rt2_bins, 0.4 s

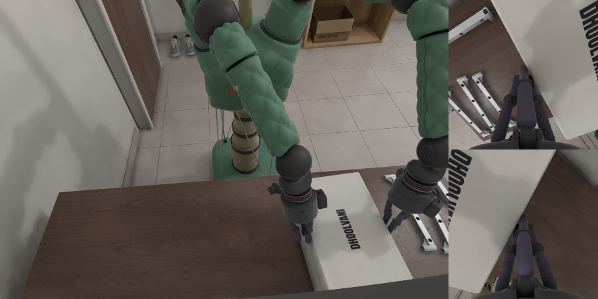R 732 77 126, 36 17 -92, 86 -44 26, 14. L 722 306 124, 30 -14 -94, 3 -99 15, 14. Camera 953 -102 818, -61 -2 -80, 5 100 -6

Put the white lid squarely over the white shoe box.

0 128 127 120 128 128 128 219 129 129 120 128 128 128 220
